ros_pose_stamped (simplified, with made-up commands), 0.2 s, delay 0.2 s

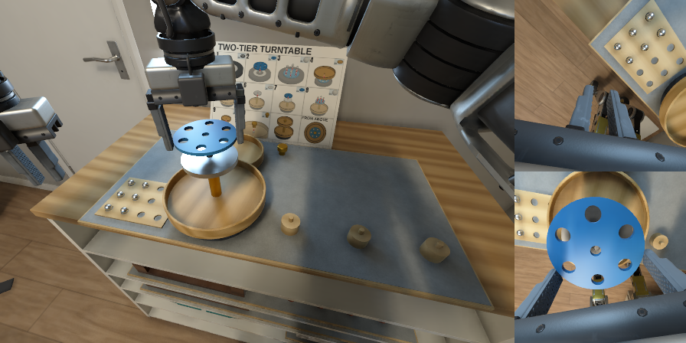R 444 68 219, 0 0 -100, 13 -99 0, 106. L 419 340 170, -1 0 -100, 31 -95 0, 20. Base. Camera 124 -4 422, 75 -4 -66, -5 -100 0
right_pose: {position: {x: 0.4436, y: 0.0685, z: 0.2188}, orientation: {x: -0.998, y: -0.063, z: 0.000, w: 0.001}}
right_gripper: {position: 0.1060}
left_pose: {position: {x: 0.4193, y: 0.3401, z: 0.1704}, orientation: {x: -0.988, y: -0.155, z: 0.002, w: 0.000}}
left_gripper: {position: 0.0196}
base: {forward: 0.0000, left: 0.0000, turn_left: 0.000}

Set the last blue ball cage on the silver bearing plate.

right_pose: {position: {x: 0.4430, y: 0.0684, z: 0.2048}, orientation: {x: -0.998, y: -0.064, z: 0.000, w: 0.005}}
right_gripper: {position: 0.0930}
base: {forward: 0.0000, left: -0.0001, turn_left: 0.000}
